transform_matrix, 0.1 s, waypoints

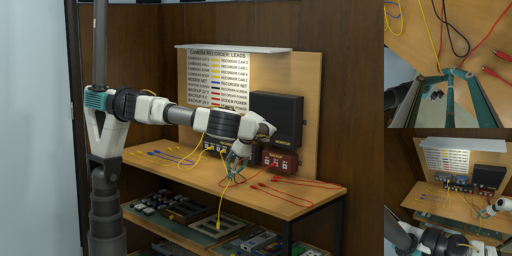R 425 -316 40, 2 42 -91, -3 -91 -42, 17, tips 0 5 197, 6 -19 196, 20 -4 191. Base. Camera -1025 -1635 717, 66 71 -23, 73 -68 -1
matrix: 0.999 -0.035 0.025 0.425 -0.042 -0.905 0.423 -0.316 0.007 -0.424 -0.906 0.040; gripper: 0.017; thumb: 0.000 0.005 0.197; index: 0.006 -0.019 0.196; middle: 0.020 -0.004 0.191
base: 0.000 0.000 0.000

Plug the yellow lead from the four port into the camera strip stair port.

matrix: 0.999 -0.032 0.023 0.432 -0.038 -0.906 0.421 -0.305 0.007 -0.421 -0.907 0.043; gripper: 0.048; thumb: 0.000 0.025 0.187; index: -0.028 -0.016 0.182; middle: 0.029 -0.017 0.182
